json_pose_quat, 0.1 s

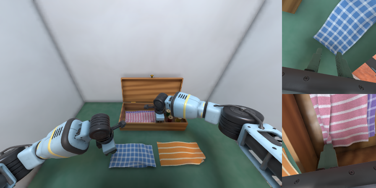R 561 -116 43, 6 -1 -100, 100 0 6, 0. L 365 147 96, 6 -1 -100, -89 -45 -5, 34. Base. Head 0 38. Camera 153 0 608, 79 0 -62, 0 -100 0
{"right": {"position": [0.561, -0.116, 0.043], "rotation": [0.024, 0.707, 0.706, 0.020], "gripper": 0.000}, "left": {"position": [0.365, 0.147, 0.096], "rotation": [0.010, -0.851, 0.524, -0.030], "gripper": 0.034}, "base": [0.000, 0.000, 0.000], "head": [-0.002, 0.663]}

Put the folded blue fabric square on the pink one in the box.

{"right": {"gripper": 0.001}, "left": {"position": [0.342, 0.151, 0.091], "rotation": [0.008, -0.791, 0.611, -0.015]}, "base": [0.000, 0.000, -0.001], "head": [-0.004, 0.663]}
